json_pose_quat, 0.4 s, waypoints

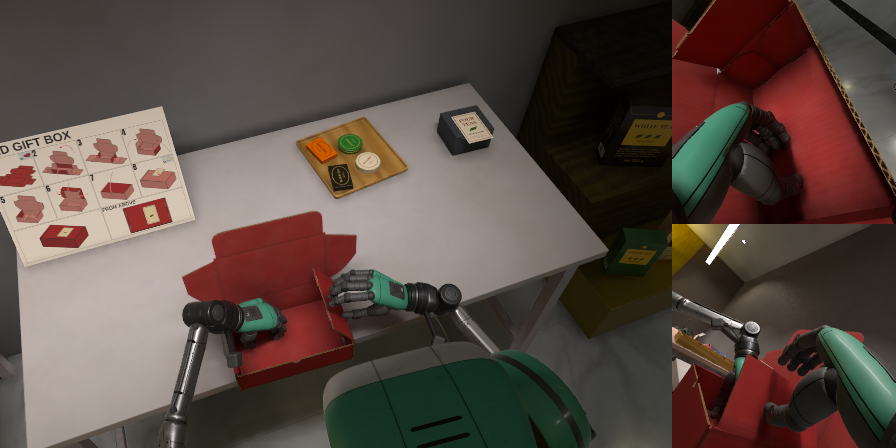R 451 -152 144, 49 76 -42, 23 36 91, 49, tips 15 13 124, 21 77 125, 4 77 125, -12 77 122, -27 78 109. L 542 -11 18, 6 -1 -100, 14 99 0, 40, tips 15 -18 124, 21 -74 125, 4 -73 125, -12 -74 122, -27 -76 109. Base. Camera -18 216 1174, 50 -37 -78, -59 -81 1
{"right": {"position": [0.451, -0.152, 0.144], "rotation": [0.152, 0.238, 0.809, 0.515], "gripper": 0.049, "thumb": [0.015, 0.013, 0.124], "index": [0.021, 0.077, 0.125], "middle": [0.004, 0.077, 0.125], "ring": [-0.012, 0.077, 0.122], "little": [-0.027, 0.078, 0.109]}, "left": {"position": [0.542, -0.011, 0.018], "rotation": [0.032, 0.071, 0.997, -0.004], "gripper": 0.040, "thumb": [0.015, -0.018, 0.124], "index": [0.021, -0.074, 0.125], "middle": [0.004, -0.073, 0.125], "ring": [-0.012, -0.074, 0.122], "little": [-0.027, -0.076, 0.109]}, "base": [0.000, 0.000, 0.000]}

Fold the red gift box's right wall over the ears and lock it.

{"right": {"position": [0.453, -0.153, 0.129], "rotation": [0.140, 0.242, 0.825, 0.490], "gripper": 0.016, "thumb": [0.017, 0.041, 0.119], "index": [0.021, 0.062, 0.123], "middle": [0.004, 0.068, 0.124], "ring": [-0.012, 0.074, 0.122], "little": [-0.027, 0.076, 0.109]}, "left": {"position": [0.541, -0.009, -0.001], "rotation": [0.025, 0.073, 0.997, -0.007], "gripper": 0.025, "thumb": [0.015, -0.024, 0.124], "index": [0.020, -0.072, 0.125], "little": [-0.027, -0.077, 0.109]}}
